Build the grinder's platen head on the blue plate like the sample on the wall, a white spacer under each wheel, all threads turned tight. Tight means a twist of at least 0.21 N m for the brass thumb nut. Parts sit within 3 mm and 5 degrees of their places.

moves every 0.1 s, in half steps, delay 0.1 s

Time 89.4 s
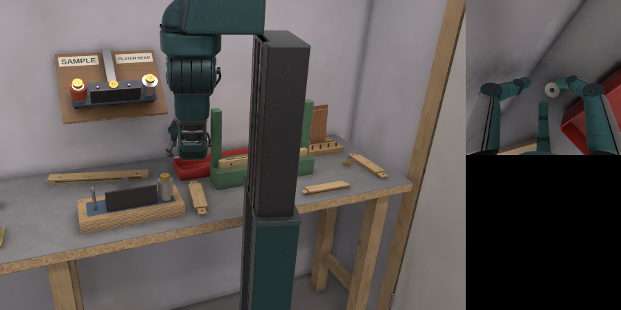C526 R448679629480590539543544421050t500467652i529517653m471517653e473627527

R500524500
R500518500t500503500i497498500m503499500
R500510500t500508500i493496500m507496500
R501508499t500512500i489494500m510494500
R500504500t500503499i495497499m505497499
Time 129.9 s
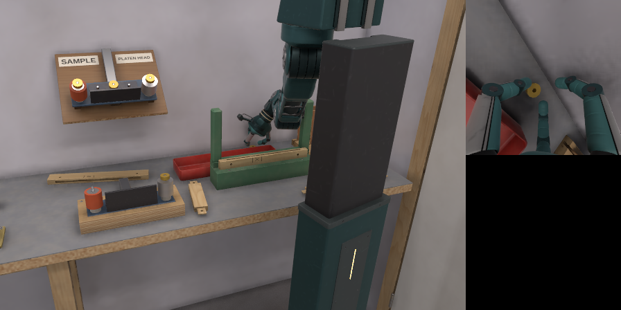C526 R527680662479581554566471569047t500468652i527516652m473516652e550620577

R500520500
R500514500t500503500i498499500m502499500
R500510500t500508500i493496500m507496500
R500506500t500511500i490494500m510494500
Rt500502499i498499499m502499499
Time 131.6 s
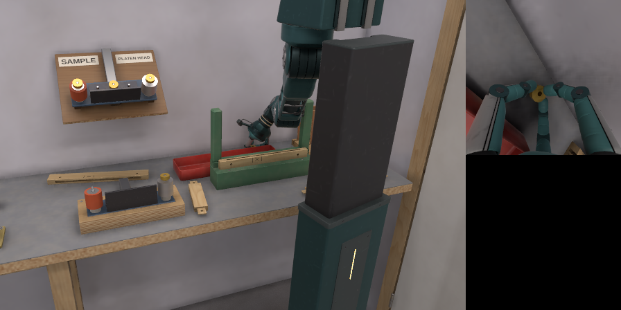C526 R527684662479581554566471569019t500478652i508505646m480512652e550619578

R500484500
R500476500
R500470500
R500468500
R500470500
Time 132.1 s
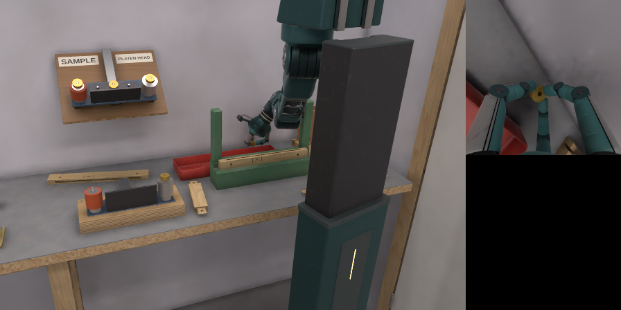C526 R527678662479581554566471569019t500478652i508505646m480512652e550620577

R500476500
R500486500
R500494500
hold
hold
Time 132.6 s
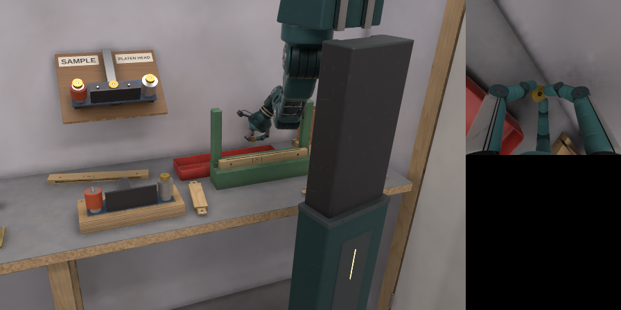C526 R527674662479581554566471569019t500478652i508505646m480512652e550620577

hold
R487486490501502501500
R473470482504504504500
R459458470504504507500
R446448460504506510500
R437438453506508511500
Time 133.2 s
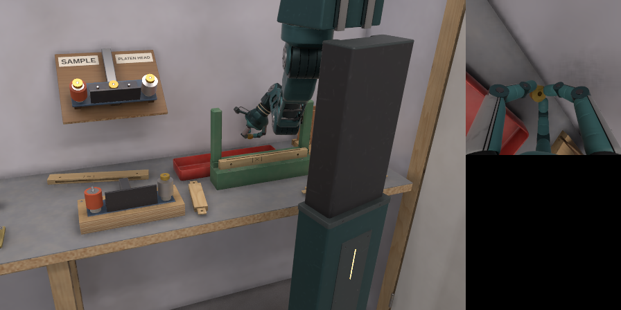C526 R520667657477579557569472566019t500478652i508505646m480512652e547627569

R429432449506508514500
R427428446504508516500
R425426445503508514500
R424424443503506514500
R425424442503506517500
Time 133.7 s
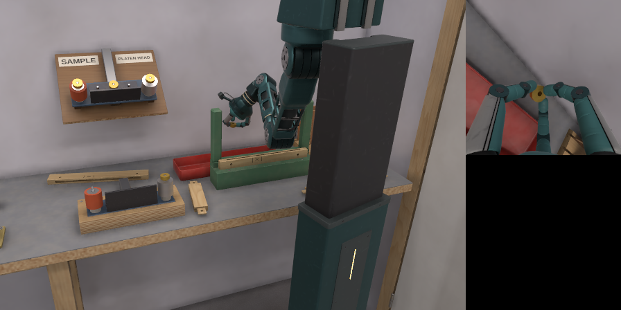C526 R500647643472573562578479559019t500478652i508505646m480512652e540633560

R428424439500506517500
R431422439499504516500
R434420436496500516500
R437420433493498516500
R439424428491494514500
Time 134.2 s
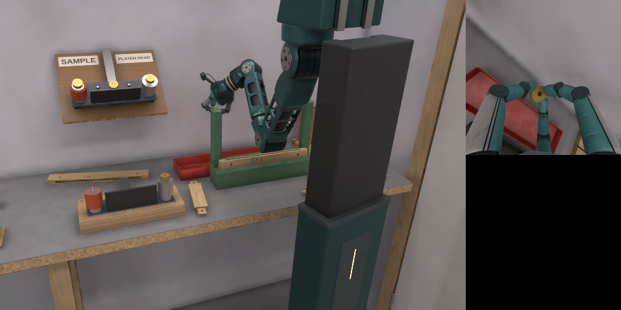C526 R481626626464570562582492557019t500478652i508505646m480512652e532632558

R441430421490490513500
R444440412489486511500
R447454404490480510500
R451472397491474508500
R454488391494470506500
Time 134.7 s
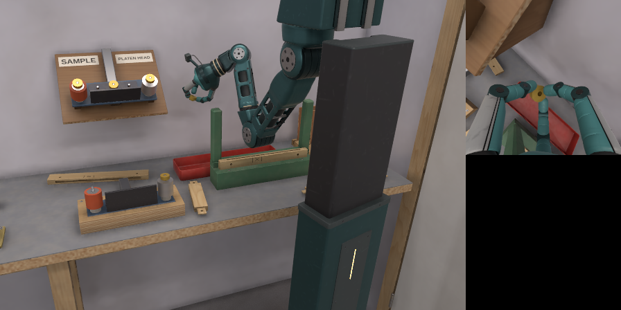C526 R465610601449570550574505567019t500478652i508505646m480512652e522629558

R452504390497470503500
R451516388499468501500
R451524391503468500500
R448528397504468499500m514492493
R442532399506468497500
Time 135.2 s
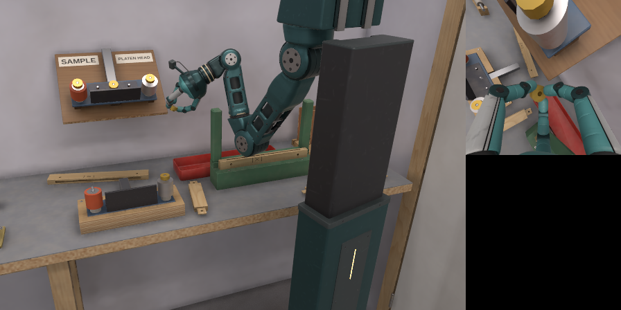C526 R451613571436570533552506585019t500478652i508505646m480512652e518633545

R440536402510468496500
R434538408511470494500
R430538412513472493500
R424538415514472489500
R420538419516472487500
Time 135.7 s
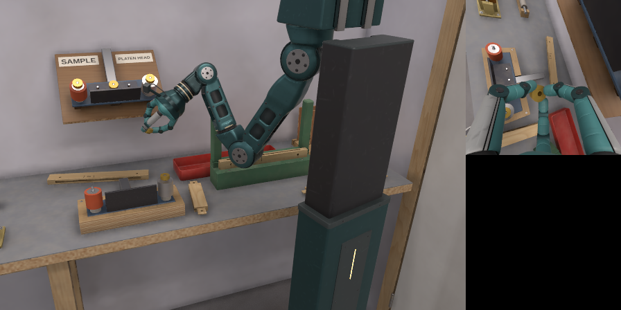C526 R433623545433571522526494596019t500478652i508505646m480512651e511634532

R415536426516472487500
R414536430514474486500
R414534436514476486500
R417532442514478486500
R427528452513480487500
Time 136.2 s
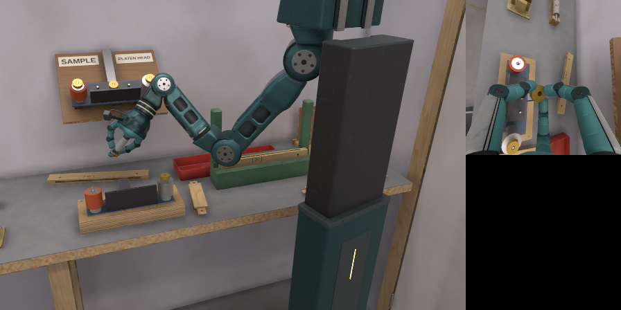C526 R410634525439577517500478598019t500478652i508505646m480511651e495625524

R441524463511484489500
R458520474507488493500
R472516486504492496500
R486512494
R496508499
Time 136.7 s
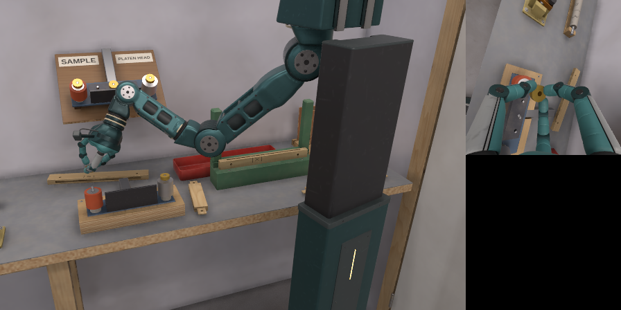C526 R397640516443581517486471595019t500478652i508505646m480511651e487618520

hold
hold
hold
hold
R503518500
R506536497
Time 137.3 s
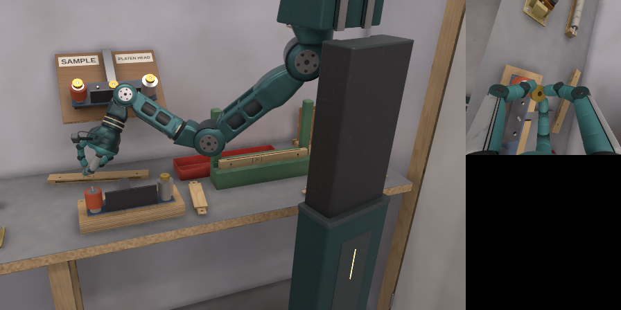C526 R397641516443580516487471595019t500478652i508505646m480511651e488619520

R506542497
R503540500
R500530500
R500520500
R500514500
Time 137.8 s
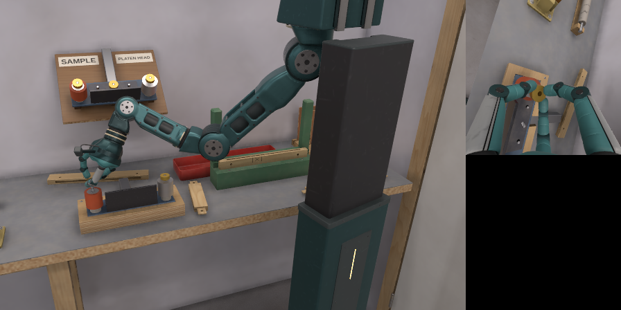C526 R398651516443580516487471595019t500478652i508505646m480511651e491622520

R500512500
R500510500
R501508501
R501504501
R500502500
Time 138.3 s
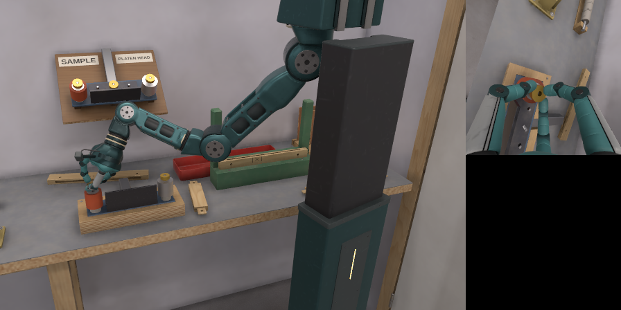C526 R398654516443581516486471595019t500478652i508505646m480511651e491622520

R500500500
hold
Rt500508497m510494495
R500502500t500503499m504498499
Rt500499500m499500500
Rt500499500i501501500
Rt500498500i502501501m499501500
Rt500498500i503502501m498501500
Rt500494500i508505502m495503500
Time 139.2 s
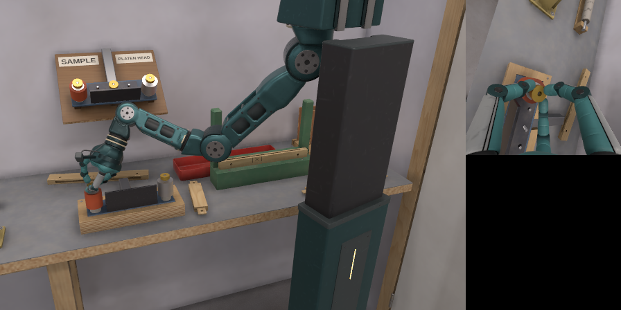C526 R398655516443580516486471595024t500475652i509505647m478513652e491622520

Rt500494500i513507504m494504500
Rt500496500i513507504m496502500
R500498500i510506503
R497484500501496499500i506504502
R492468500506488497500t500501501i502501502m501499501
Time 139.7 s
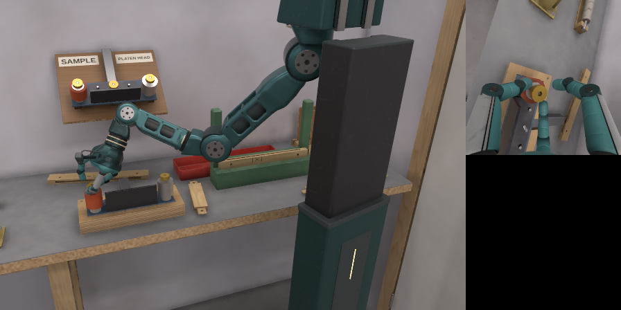C526 R398653516443581516485471594043t500469652i525514651m473516652e491622520

R482470499514474497500t500502500i498499500m503498500
R475482497520462497500t500509497i488493496m511494496
R473486496524454496500t500503499i498499499m502499499
R475486497527450496500t500498501i504502501m498501501
R477486497527448496500
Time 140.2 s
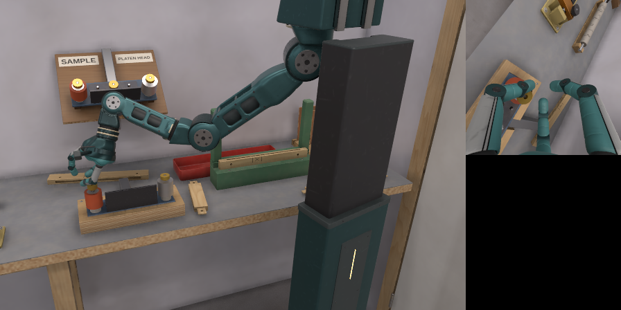C526 R391648515441580511453455576035t500473652i521512651m478513651e481611520

R480488497527450496500
R484490499530450496500
R490492499530450496500
R493494499530452496500
R496494501530452496500
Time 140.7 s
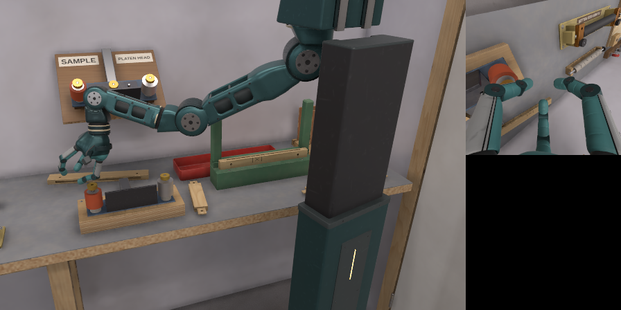C526 R388646515441580504424443532041t500471653i525515652m475514652e474600517

R499496501530450496500
R503498500528450494500
R504498501528450494500
R507498501528450494500
R507500501528450494500
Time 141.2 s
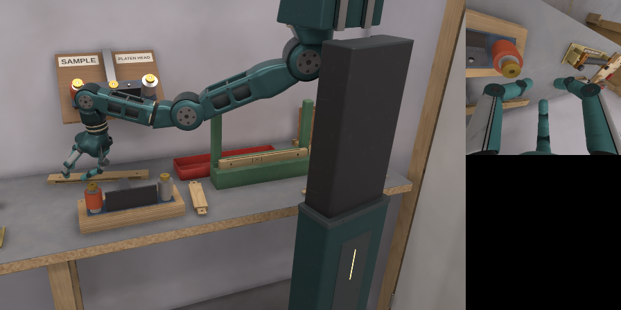C526 R388645515444583498419445478041t500471653i525515652m475514652e472596514

R507500501528450494500
R510500501527450496500
R510500501527450496500
R508500500527450496500
R508498500525450494500
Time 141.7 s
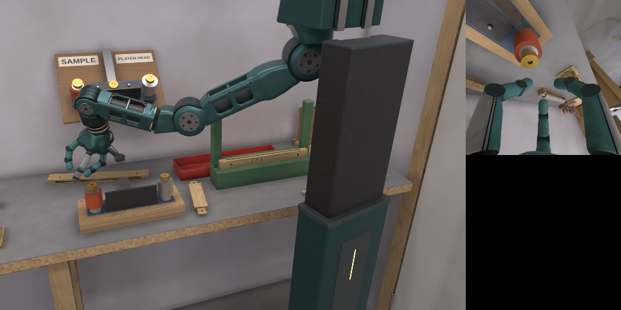C526 R391645515450586495440461431041t500471653i525515652m475514652e474600511

R507498501525450494500
R506498500525450494500
R504498499524448493500
R504498499523448494500
R504498499523448494500
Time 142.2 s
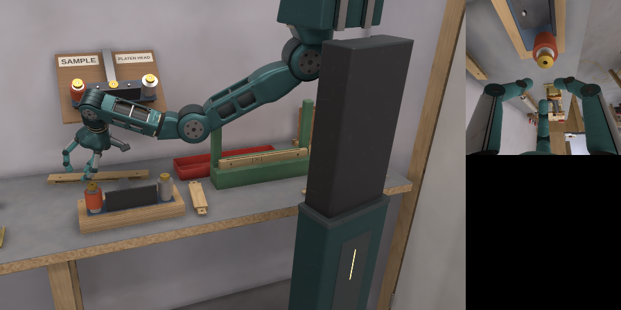C526 R392644515458591492480483404041t500471653i525515652m475514652e477605509

R506500500523446492500
R504498499521446490500
R504500499520448492500
R506502500518448490500
R506502500518446490500
